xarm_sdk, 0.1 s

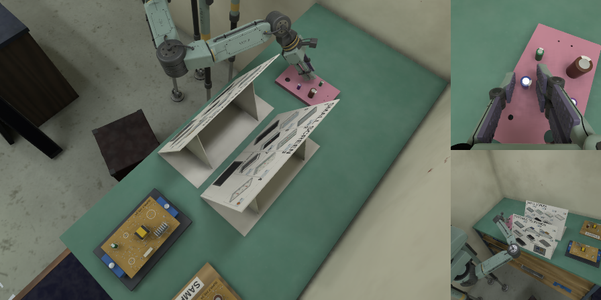R 105 653 48, -23 63 -75, 94 34 0, 31. Base. Camera 875 790 925, -33 -21 -92, -59 80 3
arm.set_servo_cartesian([104.7, 653.1, 48.1, 179.9, -41.8, 109.9])
arm.set_gripper_position(218)
base.move(0.0, 0.0, 0.0)

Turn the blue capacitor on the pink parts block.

arm.set_servo_cartesian([104.7, 653.2, 47.8, 179.9, -41.8, 109.9])
arm.set_gripper_position(0)
base.move(0.2, 0.1, 0.0)
